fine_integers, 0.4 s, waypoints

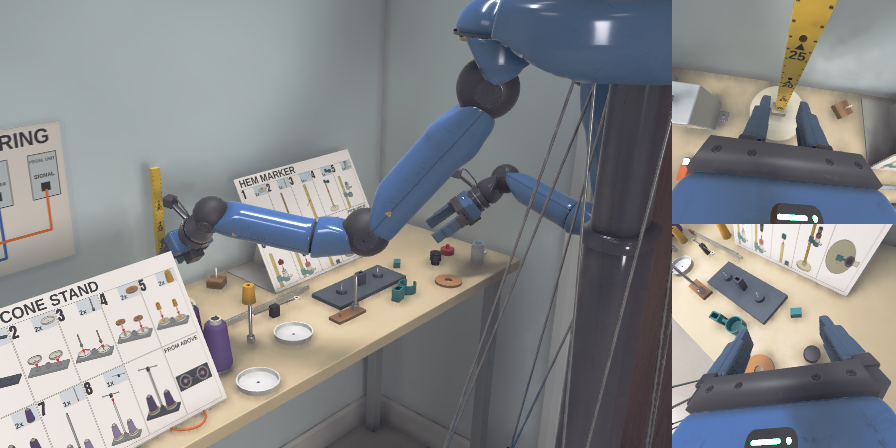R 409 -120 118, 55 55 -62, 71 -71 0, 94. L 680 518 148, 74 -2 -68, -4 -100 -1, 38. Base. Camera -635 1386 822, 64 -68 -36, -73 -68 1
40919,-11991,11800,-23688,-9777,-11429,9400,68043,51834,14768,28699,-572,12629,3773,0,0,0

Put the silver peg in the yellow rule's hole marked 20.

40880,-12011,11813,-23687,-9780,-11440,9400,66461,49555,16487,29018,-5584,12660,3773,-2,-1,-1
